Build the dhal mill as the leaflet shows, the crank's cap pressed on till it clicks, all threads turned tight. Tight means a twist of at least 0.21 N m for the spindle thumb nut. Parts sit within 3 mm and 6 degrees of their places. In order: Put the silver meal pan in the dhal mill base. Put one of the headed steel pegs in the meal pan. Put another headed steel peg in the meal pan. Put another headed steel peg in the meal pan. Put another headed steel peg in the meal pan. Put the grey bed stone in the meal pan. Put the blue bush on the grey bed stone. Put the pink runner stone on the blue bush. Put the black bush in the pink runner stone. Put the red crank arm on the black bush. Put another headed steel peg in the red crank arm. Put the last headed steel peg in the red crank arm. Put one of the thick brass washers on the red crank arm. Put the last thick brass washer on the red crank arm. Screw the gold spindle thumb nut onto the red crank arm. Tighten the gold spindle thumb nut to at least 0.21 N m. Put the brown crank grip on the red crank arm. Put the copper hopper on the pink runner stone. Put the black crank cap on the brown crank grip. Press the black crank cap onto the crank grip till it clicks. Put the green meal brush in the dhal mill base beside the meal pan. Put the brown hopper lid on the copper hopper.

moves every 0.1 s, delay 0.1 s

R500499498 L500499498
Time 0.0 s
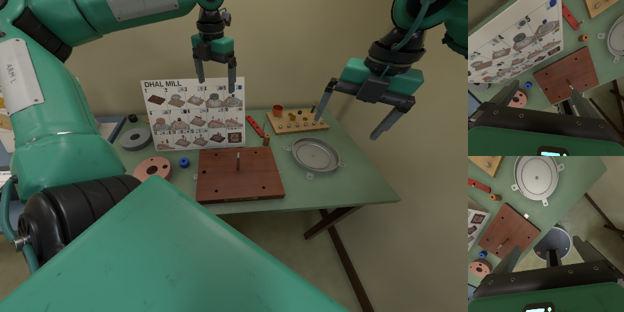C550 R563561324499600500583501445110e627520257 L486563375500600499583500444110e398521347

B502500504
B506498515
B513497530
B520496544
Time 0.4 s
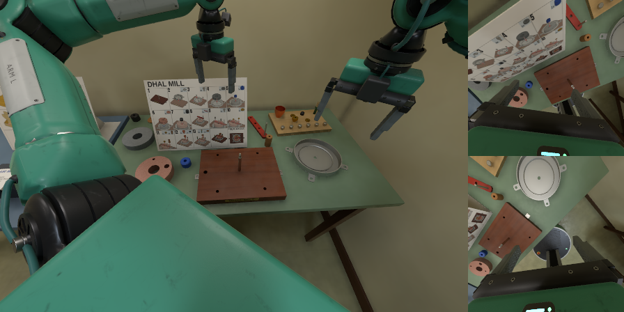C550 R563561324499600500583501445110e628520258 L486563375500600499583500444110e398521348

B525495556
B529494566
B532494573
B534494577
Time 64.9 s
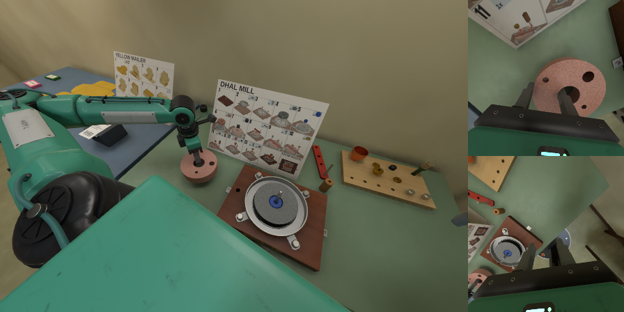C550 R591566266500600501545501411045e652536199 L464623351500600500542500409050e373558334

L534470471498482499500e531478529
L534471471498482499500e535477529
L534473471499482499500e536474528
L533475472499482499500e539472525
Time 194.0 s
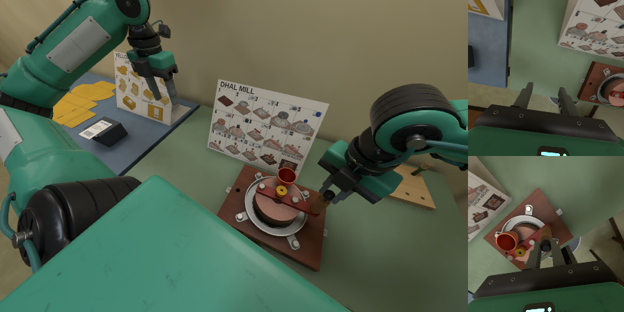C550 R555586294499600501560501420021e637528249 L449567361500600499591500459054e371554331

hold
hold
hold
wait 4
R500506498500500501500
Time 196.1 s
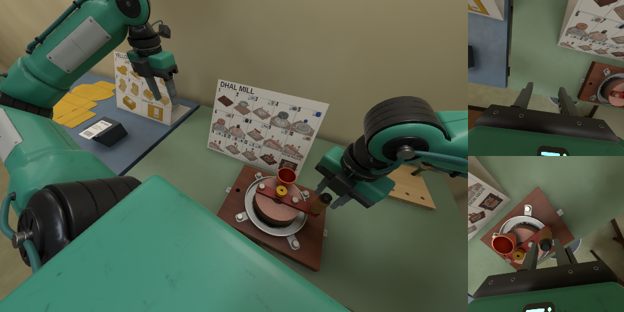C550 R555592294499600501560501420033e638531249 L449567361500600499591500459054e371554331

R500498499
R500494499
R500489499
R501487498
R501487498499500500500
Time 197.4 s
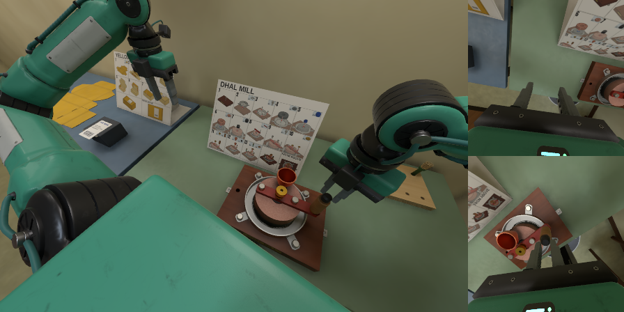C550 R555586293499600500560501420008e637529248 L449567361500600499591500459054e371554331

R500500499
R500504499
R500508499
R501509499
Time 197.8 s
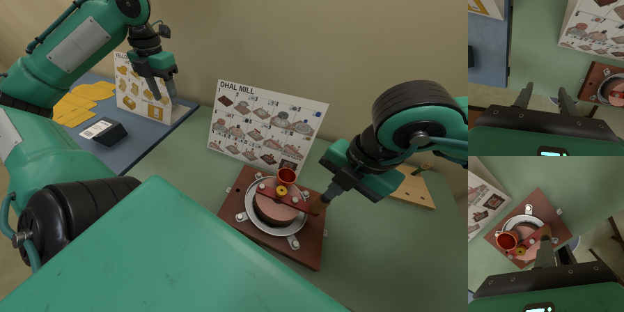C550 R555588294499600500560501420000e638530249 L449567361500600499591500459054e371554331

R501509499
R500512499
R500514499e501505502
R500516499
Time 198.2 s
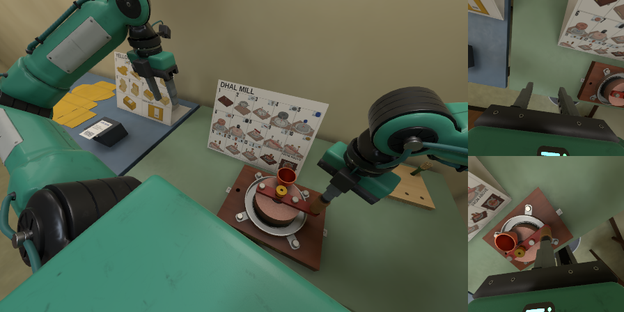C550 R556589294499600500560501420000e638530250 L449567361500600499591500459054e371554332

hold
R500513499
R500508499
R500501499
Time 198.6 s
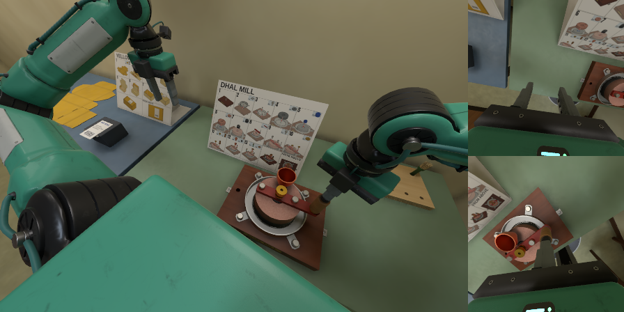C550 R556589294499600500560501420000e638529250 L449567361500600499591500459054e371554332

R500494499
R500492499
hold
hold
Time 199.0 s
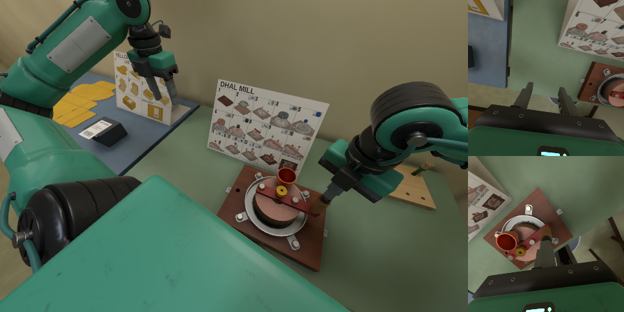C550 R555587294499600499560500420000e637528248 L449567361500600499591500459054e371553331

hold
R501500499500500500533
hold
R500499498
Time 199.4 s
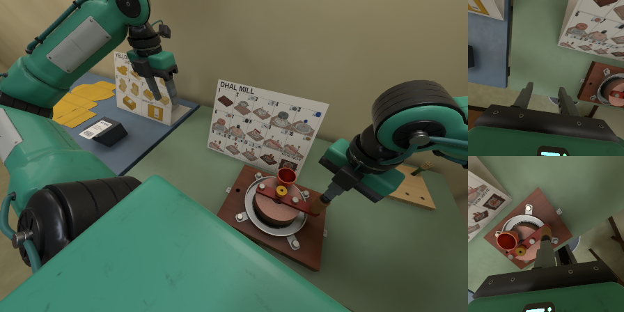C550 R555587294499600499560500420012e637529248 L449567361500600499591500459054e371554331

hold
R500500498
R500505499
R500509499
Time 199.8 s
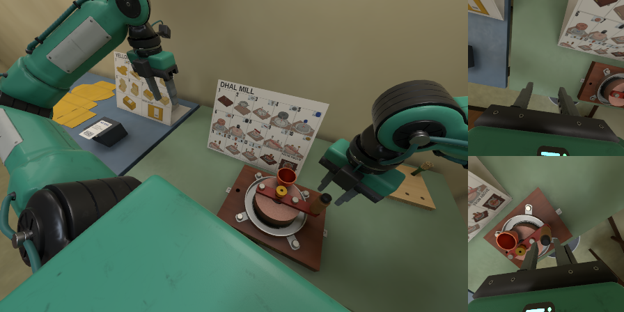C550 R555587293499600500560500420033e637529249 L449567361500600499591500459054e371554331

R500511499
R501511498
R501507498
hold
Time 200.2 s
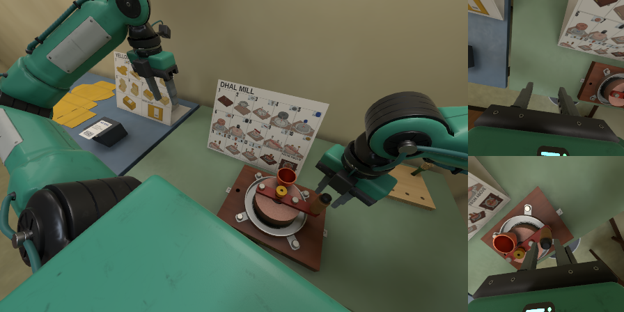C550 R555592293499600499560500420033e638531249 L449567361500600499591500459054e371554331

hold
R500499499500500500497
R500499499500500500496
hold
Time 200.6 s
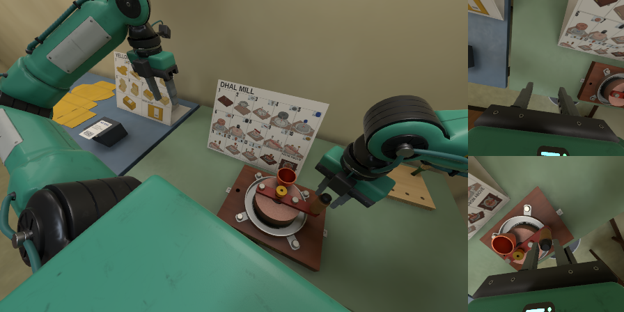C550 R555592294499600499560500420029e638531249 L449567361500600499591500459054e371554331

R500500499501500500497
hold
R500500498500500500497
hold
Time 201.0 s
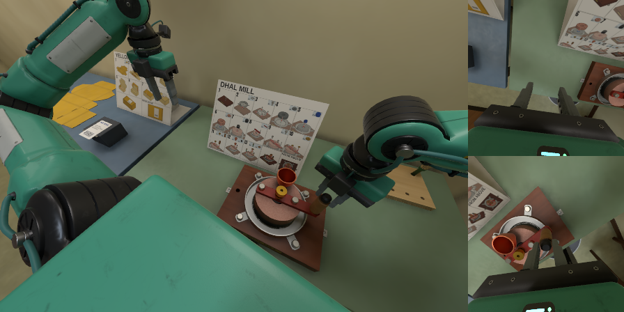C550 R555592294499600500560501420023e638531249 L449567361500600499591500459054e371554331

R500499499500500500497
hold
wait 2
R500498498
R500496499500500500496
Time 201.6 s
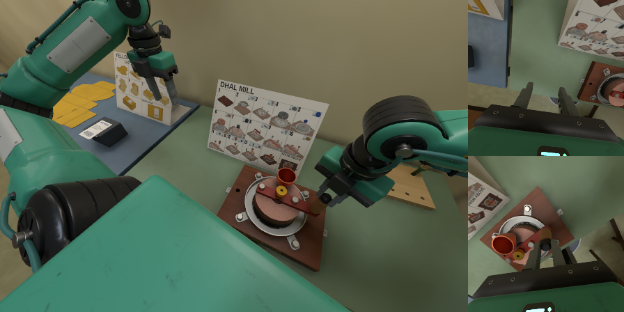C550 R555592294499600500560500420022e638531250 L449567361500600499591500459054e371554331

R501496499500500500509
hold
hold
hold
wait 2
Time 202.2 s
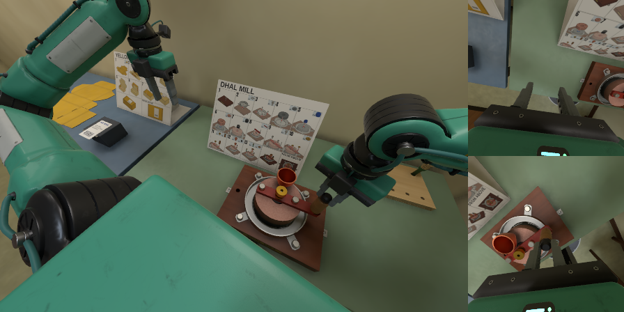C550 R555591294499600499560500420022e638531249 L449567361500600499591500459054e371554331

R500498498500500500515 L500499498500500500477
hold
hold
hold
R501493499 L503502506
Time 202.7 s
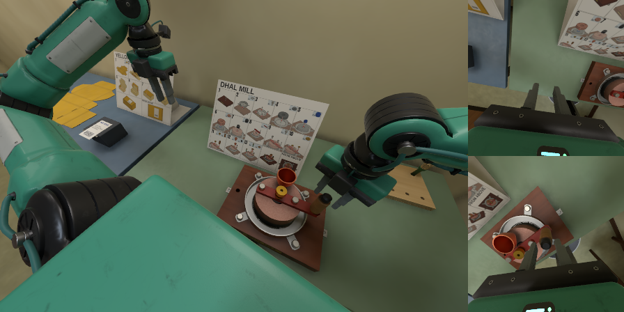C550 R555591294499600499560500420037e638531249 L449567361500600499591499459031e371554331

R501481499e498489496 L507507517501502500500
R512477504500501500500e503489488 L511512530501503500500
R531484510e510499480 L514515541500503500500
R547494515500502500500e516508474 L517518548500503500500
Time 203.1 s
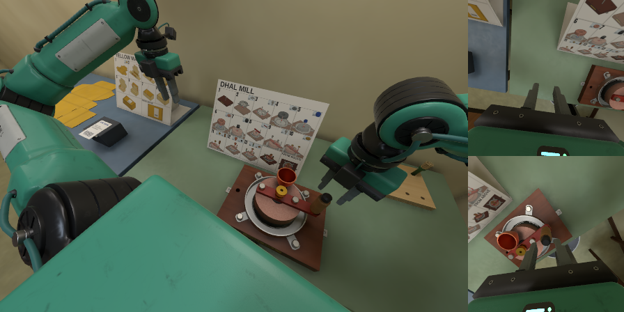C550 R557585294499600500560500420037e638527247 L451570368500600500590500457031e373552333

R553500517500502500500 L518519550501503500500
R553502517500502500500 L517519549501503500500
R552503517501502499500 L516519550501503499500
R552504517501503499500 L516519550501503499500e528484522
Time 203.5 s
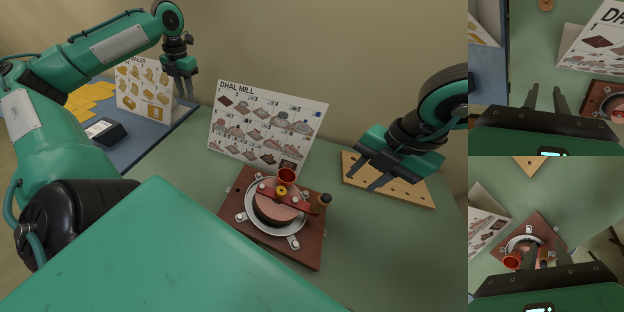C550 R577584302498600499558500418037e644532236 L458578388500600499588499453031e381546341

R553505517 L517519550501503500500e531485523
R553506517500502500500 L517518549501503500500
R552508518500502500500 L517519549501503500500
R552509518500502499500 L516525546501503500500
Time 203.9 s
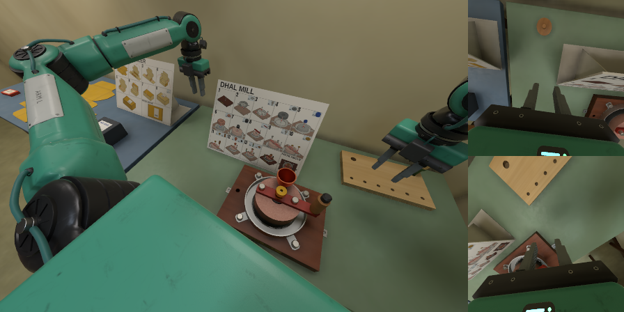C550 R599586310499600500555501417037e648537230 L465587409501600498586499449031e393541351

R552509517501502499500e502506497 L514534539
R551510517501503499500 L511542533502502500500
R551510517 L510544530502502500500e530509516
R551512517500502500500 L510546529501502500500
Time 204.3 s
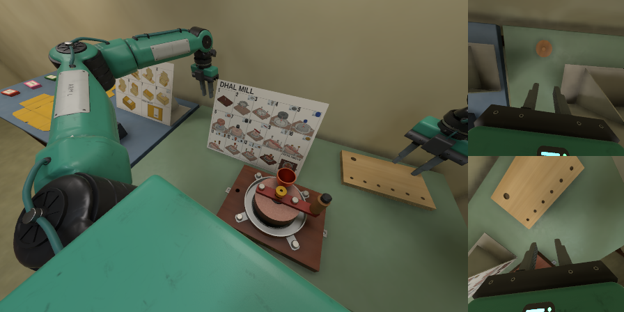C550 R621590318499600500552501415037e649540228 L470600426500600499584499446031e406542359

R551513517501502500500 L511546529501502499500
R550515518501502499500 L510543526
R549515518501502499500 L508534522501501500500
R549516517500502499500 L505522514
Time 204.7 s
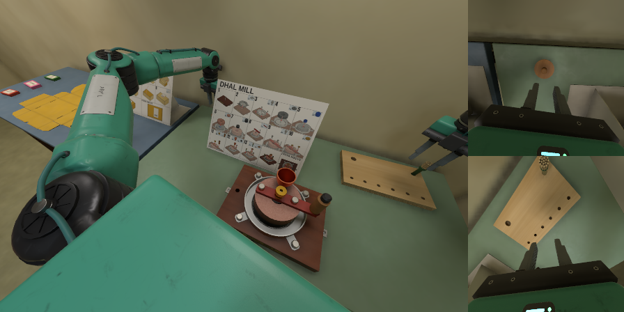C550 R642596325499600500550501413037e648544231 L474620438501600499583499444031e418549365

R549516517501502499500 L503509506
R549517517501502499500 L501501500
R548517518501502499500
R543517516501502499500
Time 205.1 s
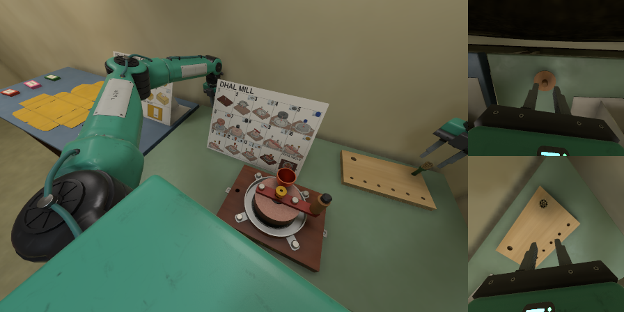C550 R665604334499600501547501412037e644550244 L476626443500600500583500444031e423552367

R535515514
R523510509501501499500
R510503504
hold
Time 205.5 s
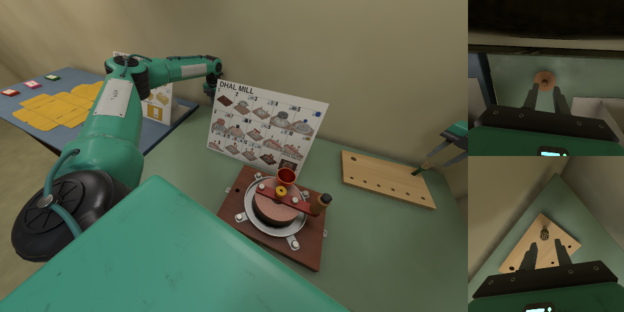C550 R678610338499600501545501411037e639553252 L476626442500600500583500444031e423552366

R499498499500500500500
hold
hold
hold
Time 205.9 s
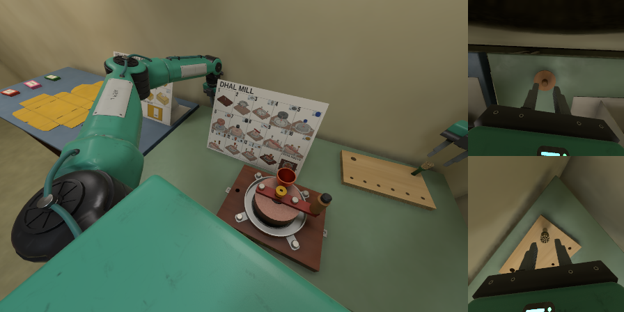C550 R679610339500600501545501411037e639554253 L476626443500600500583500444031e423552366

hold
hold
R498498499 L499498498
L499497498
hold
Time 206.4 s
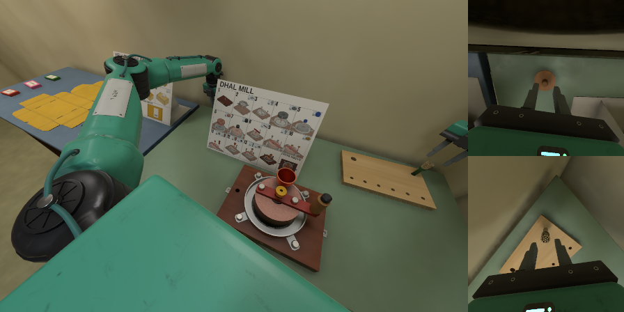C550 R678609339500600501545501411037e639553253 L476625442500600500583500444031e423552366

hold
hold
R500509499
R500519499
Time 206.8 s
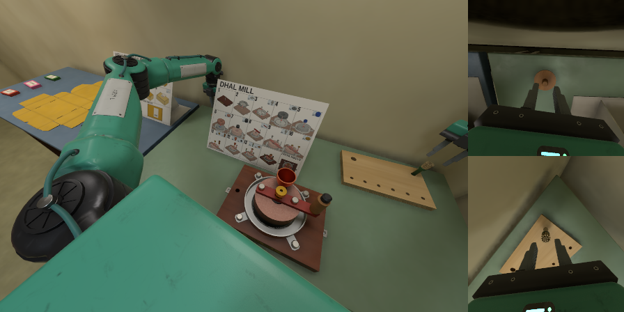C550 R679610339500600501545501411037e639554254 L476625442501600500583500444031e423552366

R500524499
R500522498
R500520498
R500518498
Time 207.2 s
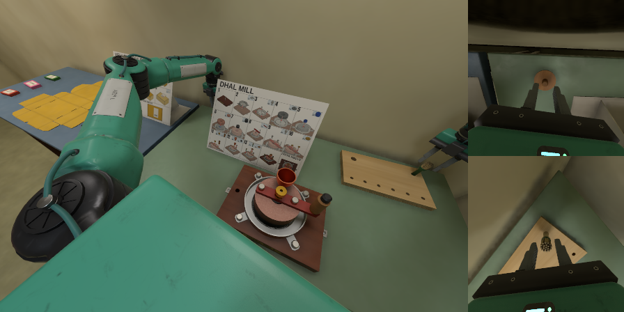C550 R679620339500600501545501411037e638559254 L476625442500600500583500444031e423552366

R499511499
hold
R499499498
hold
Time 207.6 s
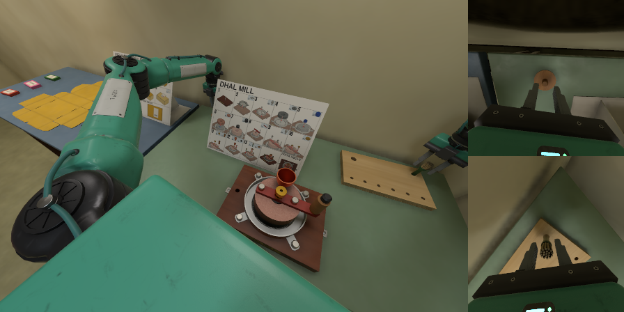C550 R679623340500600501545501411037e638560255 L476625442500600500583500444031e423552366

R500499498
hold
hold
R499499498500500500463
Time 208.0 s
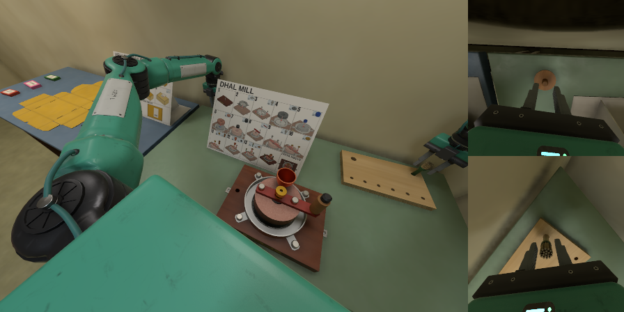C550 R679623339500600501545501411037e638560255 L476625442500600500583500444031e423552366

hold
R500499498
hold
R500498499
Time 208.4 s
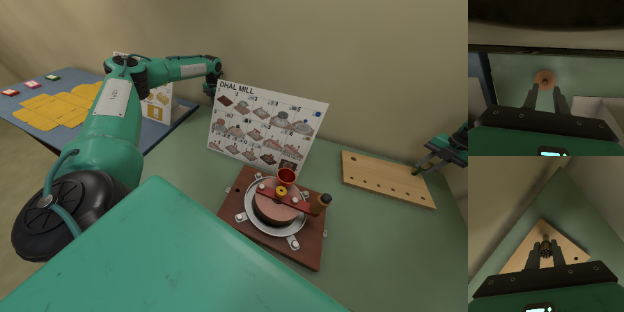C550 R679623339500600501545501411022e638560254 L476625442500600500583500444031e423552366

R499490498
R497481498
R487475498
R474476498e505483490
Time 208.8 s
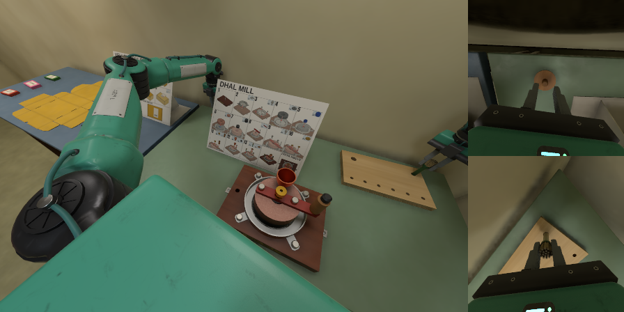C550 R678619339500600501545501411022e639559254 L476625442500600500583500444031e423552366

R459481498500499500500e508486486 Le507498502
R448487498e507492486
R443492498500498501500e505495490
R443493498500498501500e502493496
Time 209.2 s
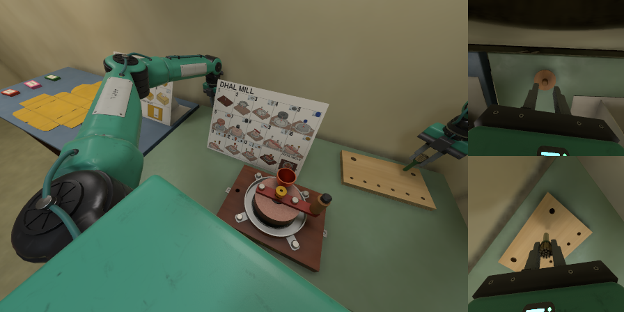C550 R657612339500600501546501411022e643552246 L476625442500600500583500444031e423551366

R442492499500498501500e500495499 L500499499
R442492499e498496504
R443493498500498500500
R442494498
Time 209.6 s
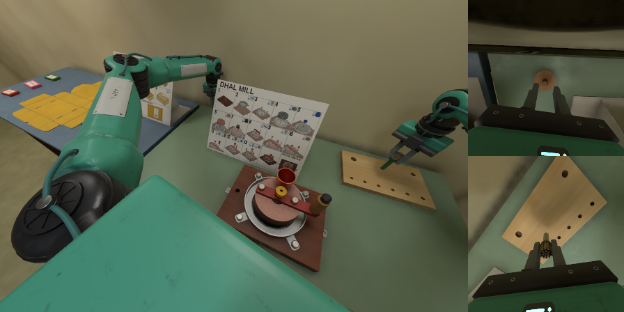C550 R633609339500600501549501413022e643549245 L476626442500600500583500444031e423551366

R442494498500498501500
R442495498
R442496497500498501500
R443496497
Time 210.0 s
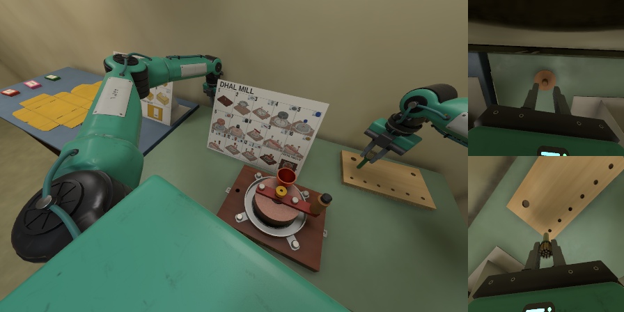C550 R609607338499600501551501414022e641547249 L476626442500600500583500444031e423551366

R443497497500499500500e487494520
R442497497500498500500
R443497496
R444497496500498501500
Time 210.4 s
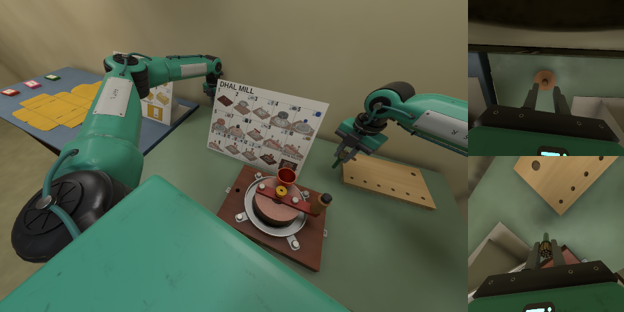C550 R585606337500600501553501415022e635545258 L476625442500600500583500444031e424551366

R443497495
R443498495500498500500
R443498495
R442498494500498500500
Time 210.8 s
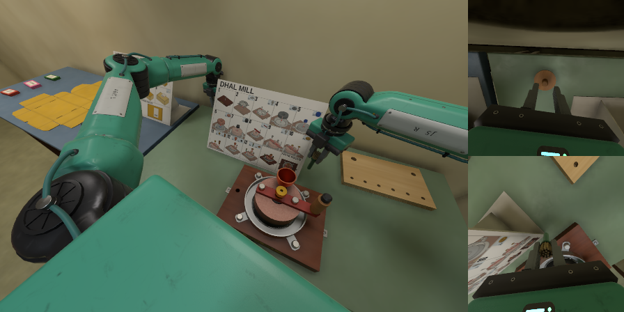C550 R561605336500600500555500416022e626544268 L476625442500600500583500444031e424551366

R443497493e471495527
R443497493500499501500
R443497492500498501500
R443499490
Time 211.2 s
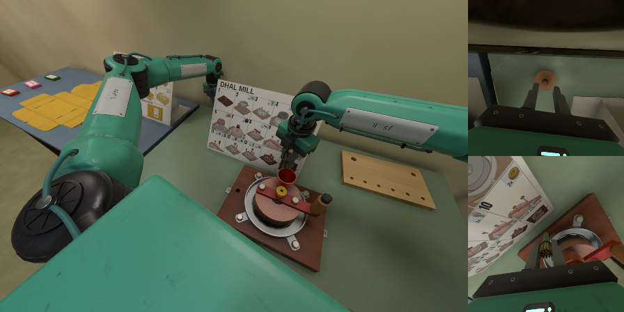C550 R540605333499600500556500417022e617542277 L476626442500600500583500444031e424551366

R444500489
R444503487500498500500
R447508483
R451513478501498501500
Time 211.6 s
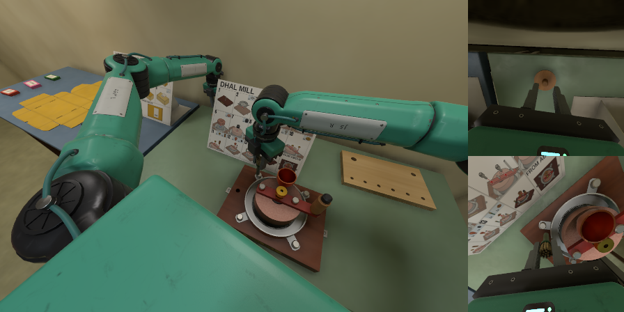C550 R517606329500600500558500419022e602542287 L476626442500600500583500444031e424551366

R462514475
R475511475500499501500
R488506483
hold
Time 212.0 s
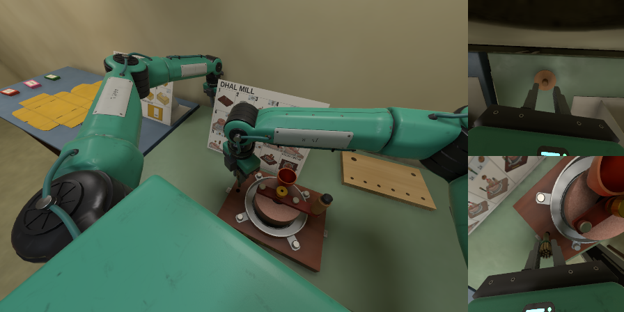C550 R503611319499600500560501420022e592544292 L476626442500600500583500444031e424551366

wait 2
R500499499
hold
R501499498
hold
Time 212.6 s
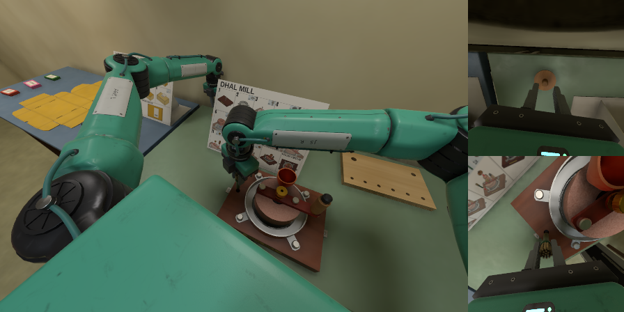C550 R503611319499600500560500420022e592545292 L476626442500600500583500444031e424551366

hold
hold
R500506499 L499509499
R500512499 L499519499
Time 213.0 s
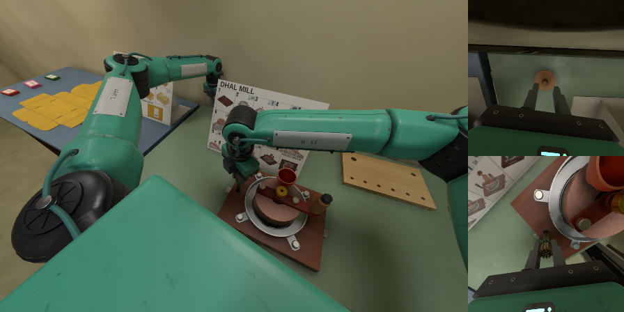C550 R503612319499600500560501420022e592545292 L476626442501600500583500444031e424552366

R500513499 L500524498
R500511499 L500520498
R500510498 L500511498
R500511498e498502501
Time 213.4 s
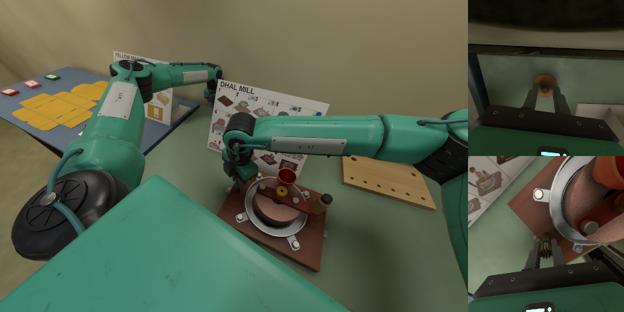C550 R503617319499600499560500420022e591548293 L476635442500600500583500444031e425556367

R500511498e498502501
R500511499e499505501 L500499498
R501507499e499506501
Re501504500
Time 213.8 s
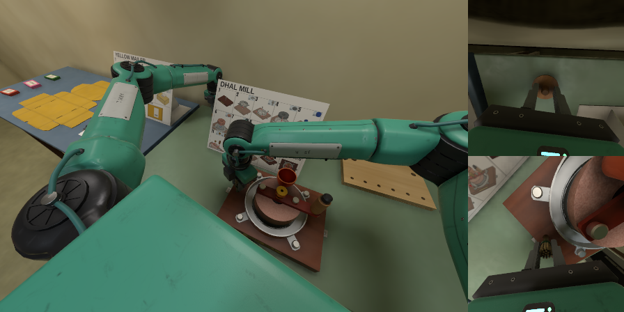C550 R503621319499600500560500420022e591548293 L476635442501600500583500444031e425556367

hold
R500499498
R500499498500500499540 L500498499500500500470
R500499499500500499540
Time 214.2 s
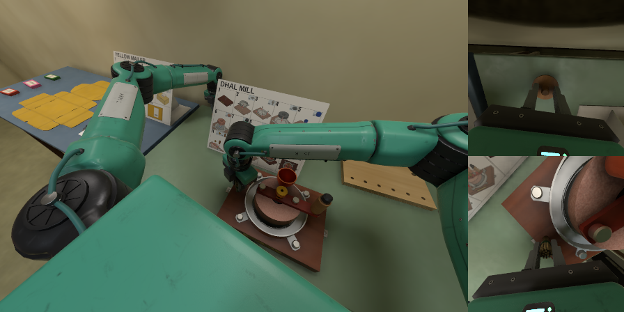C550 R503622319499600500560501420022e591549293 L476635442501600500583500444029e425556367

R500499499501500500540
R501499499501500500535
R501499499500500500500
hold
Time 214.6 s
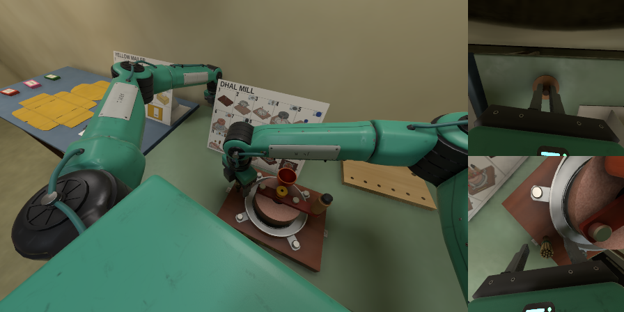C550 R503622319499600500560501420080e591548293 L476635442501600500583499444015e425556367

R500497498 L500497498
R500487498 L498487496
R500474498500500501500 L493477493
R504459496 L479472484e472486490
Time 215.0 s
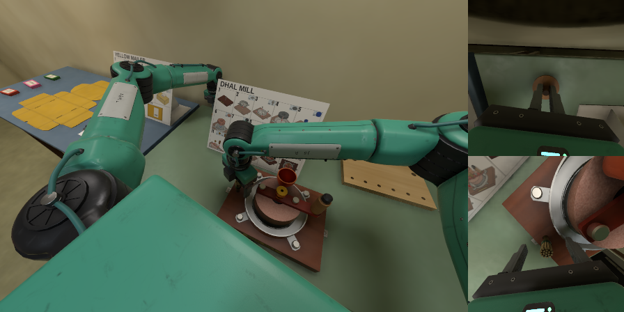C550 R503619319499600500560500420080e591546292 L475633441500600500583500444015e422554366

R511451492 L466473474e457487484
R524455485 L463474465e450489478
R535464478 L468475460e451494475
R543473474 L479475455500501500500e457495475
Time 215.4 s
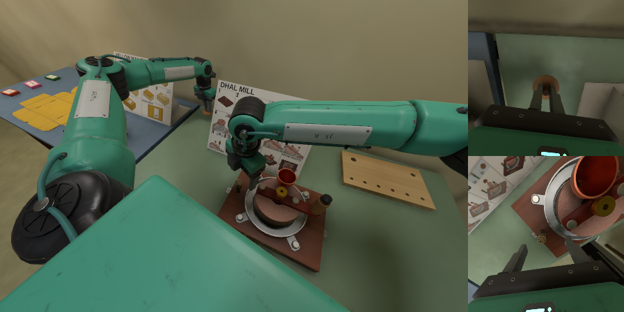C550 R508603316498600500560501420080e598539289 L464624433501600500583500444015e407550360

R546476472 L487474451
R546479471 L496474448
R545478471 L504473449
R546479471 L512474450
